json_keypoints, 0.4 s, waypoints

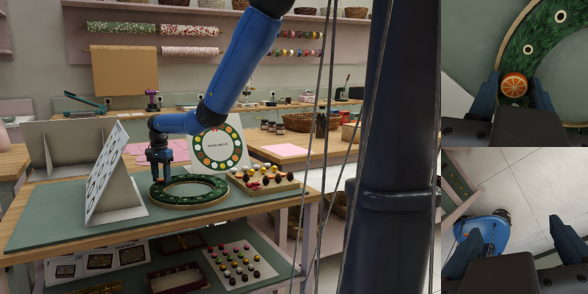R 554 -415 211, 0 0 -100, 0 -100 0, 94. L 488 547 55, 0 0 -100, -50 -87 0, 44. Base. Camera -683 404 466, 97 -8 -24, -9 -100 -1
{"right": {"points": [554.3, -414.6, 330.6, 554.2, -357.6, 210.6, 554.2, -471.6, 210.6]}, "left": {"points": [488.0, 546.8, 175.3, 472.1, 518.9, 55.4, 503.9, 574.2, 55.3]}, "base": [0.0, 0.0, 0.000]}

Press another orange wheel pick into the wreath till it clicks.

{"right": {"points": [554.4, -414.4, 330.4, 554.4, -357.5, 210.4, 554.4, -471.5, 210.4]}, "left": {"points": [488.1, 543.1, 194.5, 472.1, 515.3, 74.6, 503.9, 570.6, 74.5]}}
